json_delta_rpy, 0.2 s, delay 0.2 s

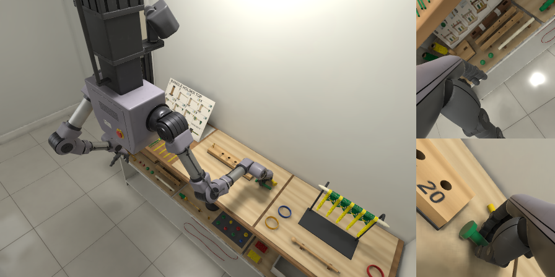R 482 -505 827, 2 -19 -98, 99 11 0, 11, tips 15 32 124, 21 58 125, 5 57 126, -11 40 61, -27 37 55. L 45 295 731, -39 5 -92, -92 4 39, 96, tips 15 12 123, 26 -105 124, 5 -106 125, -16 -106 122, -40 -102 103. Base. Camera -468 -768 2012, 59 43 -69, 64 -76 7

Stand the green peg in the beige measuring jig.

{"right": {"position": {"x": 0.0, "y": 0.2, "z": 16.9}, "grip": 0.00, "ring": {"ring_x": 0.0, "ring_y": 0.2, "ring_z": -1.7}, "little": {"little_x": 0.0, "little_y": 1.0, "little_z": -1.1}}}
